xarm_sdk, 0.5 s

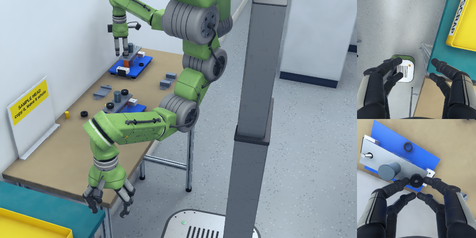R 508 -386 981, 0 0 -100, -39 92 0, 27, tips 18 -21 146, 18 22 147, -18 7 144, -18 -9 144. L 223 504 986, 0 0 -100, 100 6 0, 60, tips 18 38 147, 18 -38 147, -18 -38 147, -18 38 147. Base. Camera -123 1251 1836, 18 -80 -57, -97 -23 2
right.set_servo_cartesian([508.0, -385.9, 981.1, 180.0, 0.2, -156.8])
right.set_gripper_position(183)
right.move_thumb(18.0, -21.5, 146.5)
right.move_index(18.4, 21.6, 146.7)
right.move_middle(-18.4, 7.4, 144.3)
right.move_ring(-18.4, -8.6, 144.0)
left.set_servo_cartesian([223.1, 504.4, 986.1, -180.0, -0.1, 93.5])
left.set_gripper_position(405)
left.move_thumb(18.4, 38.1, 146.8)
left.move_index(18.4, -37.9, 146.9)
left.move_middle(-18.4, -37.9, 146.9)
left.move_ring(-18.4, 37.9, 146.8)
base.move(0.0, 0.0, 0.0)

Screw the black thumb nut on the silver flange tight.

right.set_servo_cartesian([508.1, -385.3, 980.3, 180.0, 0.1, -156.2])
right.set_gripper_position(221)
right.move_thumb(18.1, -24.3, 146.5)
right.move_index(18.4, 24.0, 146.7)
right.move_middle(-18.4, 23.3, 146.4)
right.move_ring(-18.4, -22.6, 146.2)
left.set_servo_cartesian([223.4, 504.4, 986.1, -180.0, 0.0, 93.5])
left.set_gripper_position(407)
left.move_index(18.4, -38.2, 146.9)
left.move_middle(-18.4, -38.2, 146.9)
left.move_ring(-18.4, 38.3, 146.9)
